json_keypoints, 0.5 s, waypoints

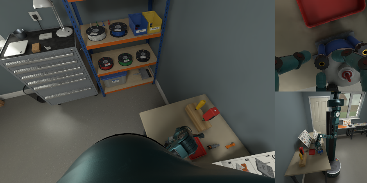R 208 -286 94, 0 0 -100, -72 69 0, 41, tips 0 -28 152, 25 14 153, -25 15 153. Base. Camera 99 -16 861, 55 -13 -82, -23 -97 0
{"arm": {"points": [208.4, -285.7, 214.4, 230.5, -307.0, 94.4, 186.3, -264.8, 94.4], "thumb": [0.0, -28.3, 152.5], "index": [25.0, 14.4, 152.9], "middle": [-25.3, 14.6, 152.7]}, "base": [0.0, 0.0, 0.000]}

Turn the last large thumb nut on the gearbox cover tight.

{"arm": {"points": [206.6, -286.1, 214.1, 225.9, -290.0, 94.1, 187.1, -282.7, 94.1], "thumb": [0.0, -22.0, 150.4], "index": [16.4, 9.6, 150.5], "middle": [-16.8, 9.8, 150.4]}}
